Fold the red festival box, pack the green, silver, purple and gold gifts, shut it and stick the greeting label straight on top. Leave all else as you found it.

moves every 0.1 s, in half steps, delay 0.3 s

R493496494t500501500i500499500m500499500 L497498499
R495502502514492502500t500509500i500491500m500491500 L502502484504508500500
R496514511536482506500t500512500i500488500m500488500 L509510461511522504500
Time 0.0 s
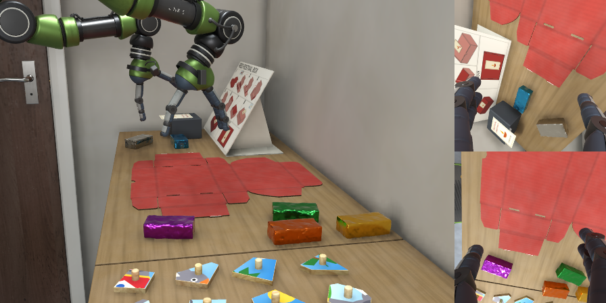C515 R477556511500600500587500549126t500425646i512574647m488574647e427469470 L446555595542588524424548457126t500575645i512426647m488426647e360498547

R496520515554472508500t500511500i500489500m500489500 L516518438516536506500
R496522515563466509500t500510499i500490499m500490499 L517522426519542507500
R498516516566462505500t500511500i500489500m500489500 L519522426521544508500
R501512517566462501500t500502500i500499500m500499500 L517524426521544508500
R502506514566462496500t500513501i500490501m500490501 L516524429519544509500
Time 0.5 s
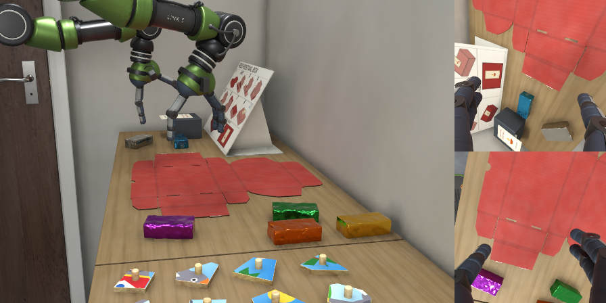C515 R477559514494597524580490559103t500439646i512560647m488560647e425479464 L448558587543587523417548473126t500575645i512426647m488426647e360500542

R502502510566460495500t500502500i500499500m500499500 L513524433519544509500
R500496504566460490500t500513500i500490500m500490500 L512522433519542509500
R501492497564460486500t500499499i500500499m500500499 L509522432519542509500
R498490490563462480500t500508500i500494500m500494500 L507520433518542510500
R500486485562462476500t500495499i500503499m500503499 L504520432518544511500
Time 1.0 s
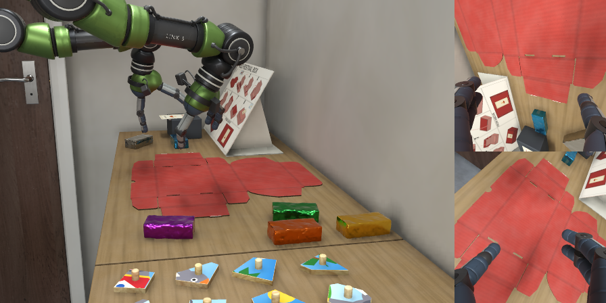C515 R478560518484578560563461568085t500449646i512551647m488551647e425485457 L452563574545587522411545505126t500575645i512426647m488426647e360502534

R496488477559462471500i500502500m500502500 L503520433518544511500
R497486473558462467500 L501518434520544511500
R495488465556462464500 L500518436520542511500
R494490459553462461500t500499500 L498518437519542513500
R495494454550462455500 L496516438519542513500
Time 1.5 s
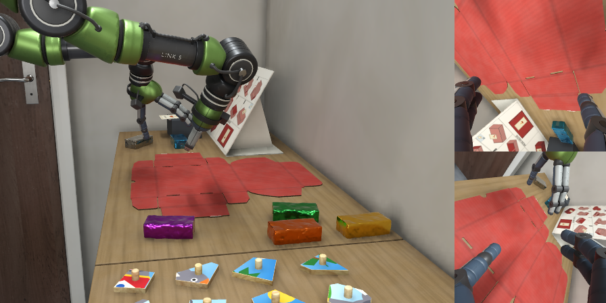C515 R478557516472546584532422554084t500449645i512550647m488550647e422493446 L453568558544588519416534542126t500575645i512426647m488426647e358505525

R493498450547464453500 L496514438519542513500
R493502446545466449500 L493514440519542513500
R492504442542468446500 L493514440521542512500
R492510438538468443500 L490514443521540512500
R494514437535470441500 L490512443521540512500
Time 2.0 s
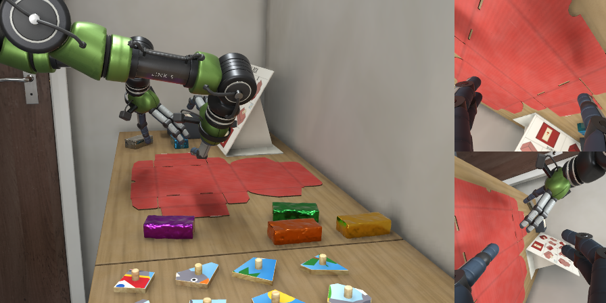C515 R477556506459525588492403525085t500448645i512551647m488551647e419499438 L453572545542589519430518570126t500575645i512426647m488426647e356507518

R495514450526478451500 L491508456516532510500
R495510469516488468500 L492506473510520507500
hold
R495500498500498496500 L497500499
R496498502
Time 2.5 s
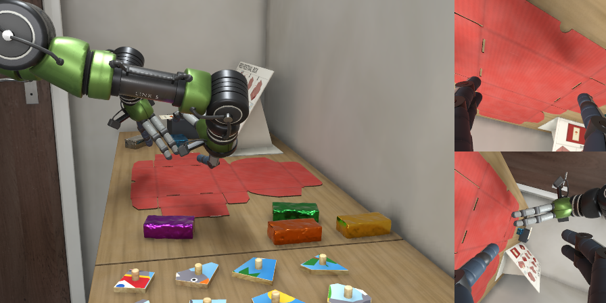C515 R476559495451522584455411498085t500448645i512551647m488551647e415504431 L452574535539590520450503586126t500575645i512426647m488426647e353509513

hold
R498496501500500500500
hold
L496496502
R496498500 L495496502
L495496502
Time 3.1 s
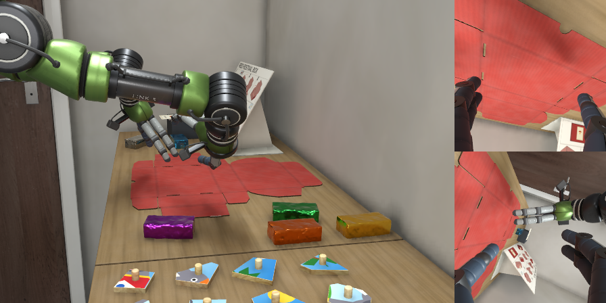C515 R476559495451523584454411497085t500448645i512551647m488551647e414504430 L452575534539590520451502587126t500575645i512426647m488426647e353509513

hold
hold
hold
Lt500505498i500495498m500495498
Lt500515492i500485492m500485492
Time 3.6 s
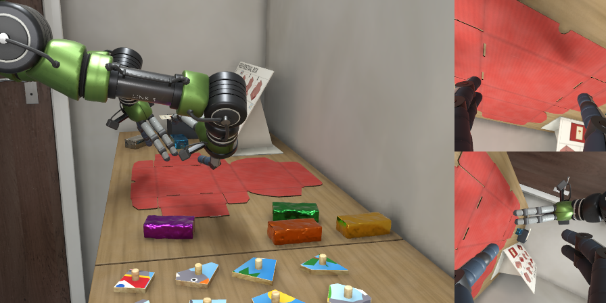C515 R476559495451523584454411497085t500448645i512551647m488551647e414504430 L451574535539590520451502587126t500575645i512426647m488426647e353509513

Lt500523485i500477486m500477486
Lt500522483i500477484m500477484
Lt500515488i500484488m500484488
hold
hold
hold
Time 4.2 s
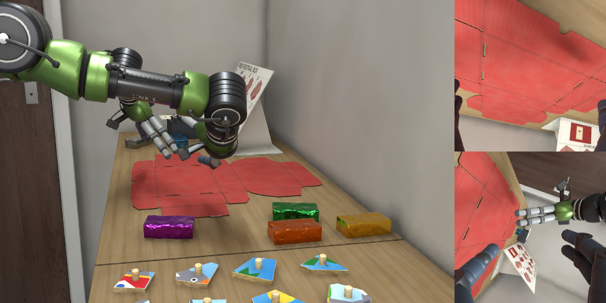C515 R476559494451523584454411497085t500448645i512551647m488551647e414504430 L451574535539590520451502587126t500598631i512403633m488403633e353509513

B500501499
B502508493
B506520483
B511533472
B515545462
R496498511 B519554455
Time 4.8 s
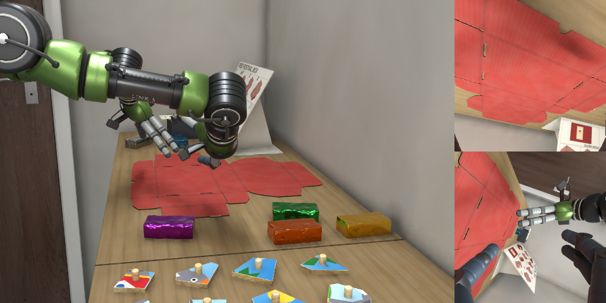C515 R476559494452523585454411498085t500448645i512551647m488551647e413504432 L452574534539590520452502588126t500603627i512398629m488398629e353509515

B521559450
B522560448
B521558449
B519554453
B515546460
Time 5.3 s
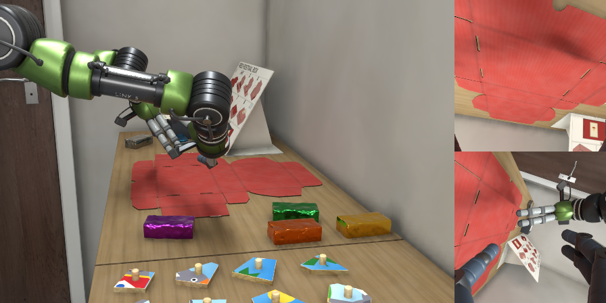C515 R476559497464523590454412504085t500448645i512551647m488551647e405504442 L457574540542590514464502593126t500603627i512398629m488398629e356510532

B511535469
B507522480
B503510492
hold
hold
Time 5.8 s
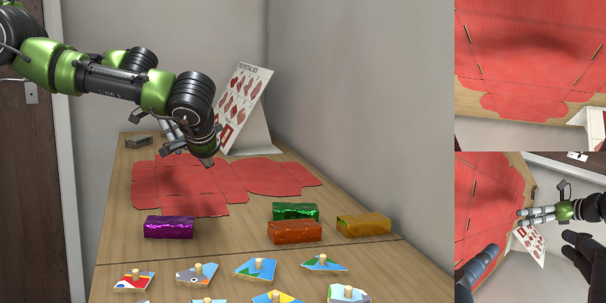C515 R476559499479523595455411512085t500448645i512551647m488551647e398504455 L464574544543590507479503598126t500603627i512398629m488398629e363509552

hold
hold
hold
hold
hold
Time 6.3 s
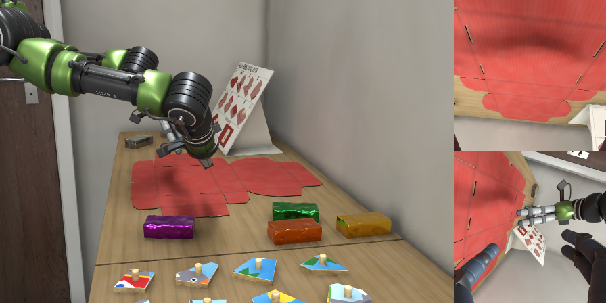C515 R476559497480523595455411512085t500448645i512551647m488551647e397504456 L465574543543590507480502598126t500603627i512398629m488398629e364509554

hold
hold
R496502502 L498502501
R497516503e504514500 L497516503e504516500
R497534503e506532499 L497536503e504534500
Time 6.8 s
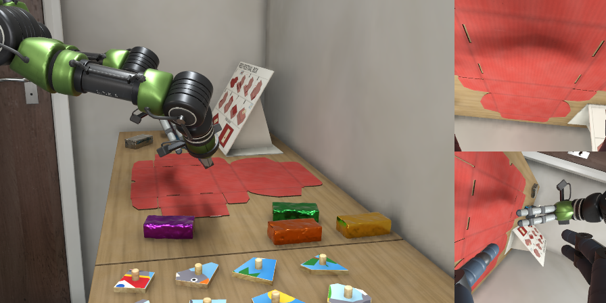C515 R476559498480523595455411512085t500448645i512551647m488551647e397504457 L465574544543590507480502598126t500603627i512398629m488398629e364509554

R497548503e506548499 L497550503e504550500
R498550501e504552500 L498552501e504552498
R498540501e504544500 L498540501e504546498
R498524501e504528500 L498524501e504528498
hold
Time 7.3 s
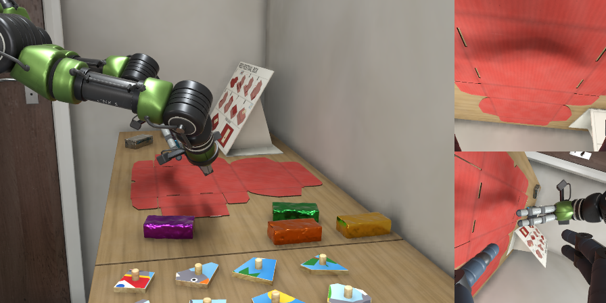C515 R476564498480523595455411512085t500448645i512551647m488551647e397509457 L465579544543590507480502598126t500603627i512398629m488398629e364514554

R496500502
hold
hold
hold
L502534499
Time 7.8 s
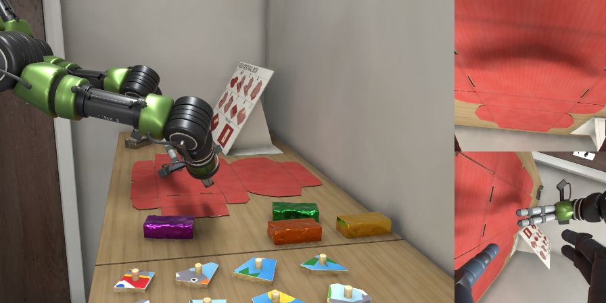C515 R476569498480523595455411512085t500448645i512551647m488551647e397515457 L465585544543590507480502598126t500603627i512398629m488398629e364520554

L504566498
L504578498
L500564500
L500546500
L496534502
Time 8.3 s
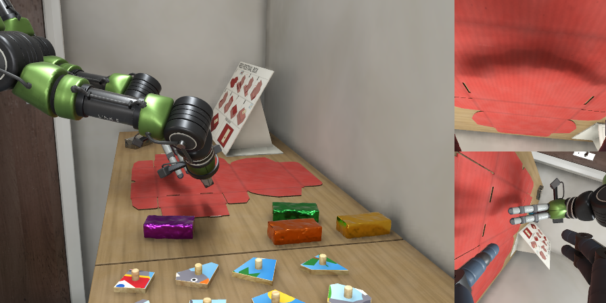C515 R476570498480523595455411512085t500448645i512551647m488551647e397515457 L466593544543590507480502598126t500603627i512398629m488398629e367518553

L496520502
hold
hold
hold
L471510498t500498501
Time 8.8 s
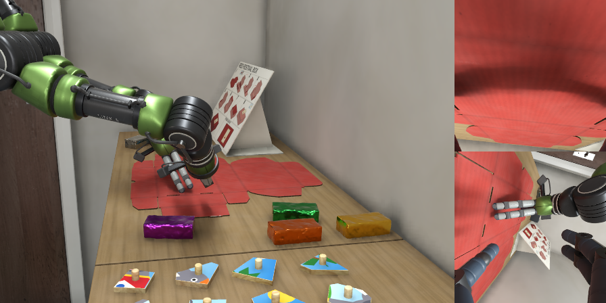C515 R476569498480523595455412512085t500448645i512551647m488551647e397515457 L466599543544590506480503598126t500604626i512398628m488398629e370516552

L444510492t500498502
L413510487
L393510482
L382510481i500501501
L376510479t500497502
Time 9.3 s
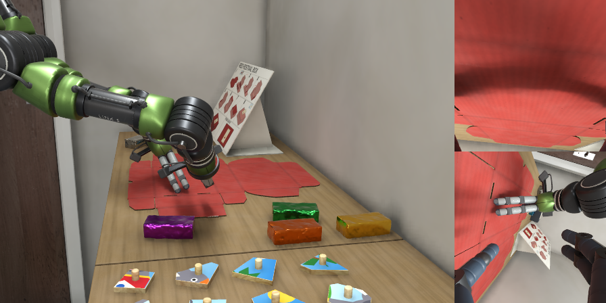C515 R476570498480523595455411512085t500448645i512551647m488551647e397515457 L461599542544590506480503598126t500604626i512397628m488398629e364520553

L378508478
L383508478i500502502
L395510482i500503502
L408510487i500504503
L435510492
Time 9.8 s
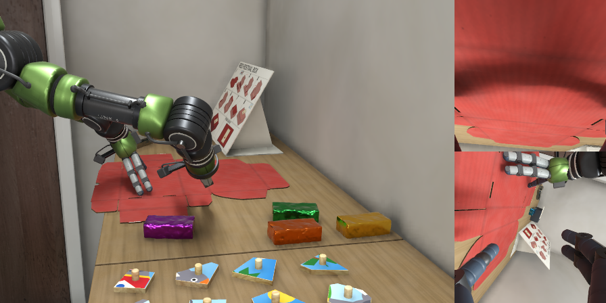C515 R476569498480523595455411512085t500448645i512551647m488551647e397515457 L440599538544590507480502598126t500602627i512395627m488398629e347528557

Lt500501499i500504503
hold
Li500505503
Li500505503
Li500505503
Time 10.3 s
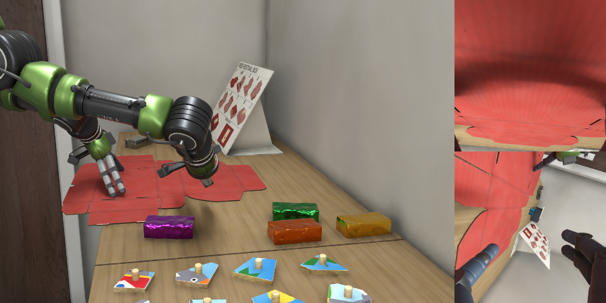C515 R476570498480523595455411512085t500448645i512551647m488551647e397515457 L427599535544590507480502598126t500602627i512396628m488398629e335531561

R495498498 L491488504t500501500
R492502493500502500500 L491446504
R492502488 L484426503496502502500t500490507i500510506m500510506
L472432497489506500500t500486509i500513508m500513508
L457460493483508501500i500513508m500513508
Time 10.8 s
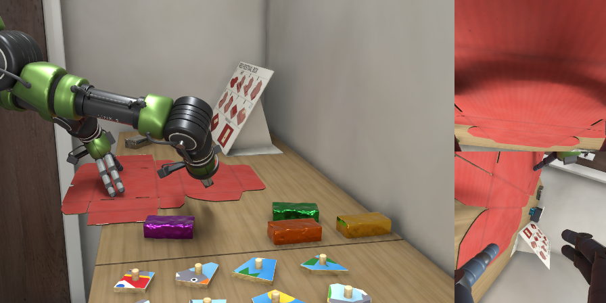C515 R476570498480523595455411512085t500448645i512551647m488551647e397515456 L426597535543590506480502598126t500604626i512402631m488398629e334532562

R496498502 L450478492478510501500t500491506i500511508m500512508
L448484491478510499500t500488508i500511507m500512508
L448486491476510500500i500511507m500511508
L448486491476510500500t500489507i500512505m500512506
L449486490476510500500t500489505i500511503m500512504
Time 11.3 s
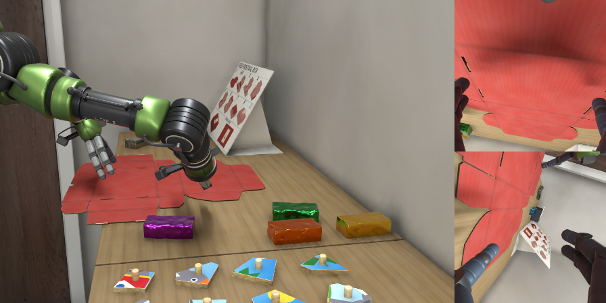C515 R475570497481523595455411512085t500448645i512551647m488551647e396515456 L418587533543590494486514598126t500587638i512418642m488416640e325533568

L448486491477510502500t500489503i500510501m500513502
L448486491477510502500t500490501i500505500m500508501
L448488491477510502500t500495500i500504500m500505500
L449488490478510499500t500496500i500504500m500504500
R496504502 L454494490480510500500t500499500i500501500m500499500
